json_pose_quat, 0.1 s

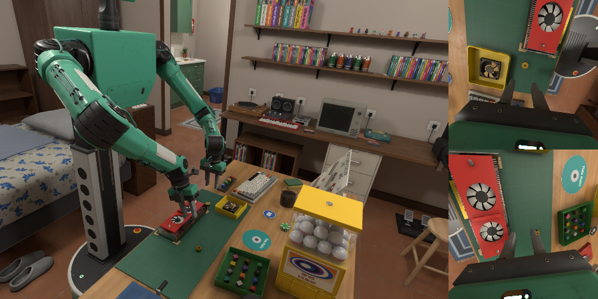R 519 -101 104, 34 0 -94, 94 7 34, 32. L 488 127 113, 1 0 -100, -100 -2 -1, 36. Camera 963 -808 773, -38 83 -41, 89 45 8
{"right": {"position": [0.519, -0.101, 0.104], "rotation": [0.124, 0.673, 0.719, 0.118], "gripper": 0.032}, "left": {"position": [0.488, 0.127, 0.113], "rotation": [0.002, -0.713, 0.701, -0.003], "gripper": 0.036}}

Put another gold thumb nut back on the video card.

{"right": {"position": [0.533, -0.111, 0.103], "rotation": [0.116, 0.519, 0.844, 0.074]}}
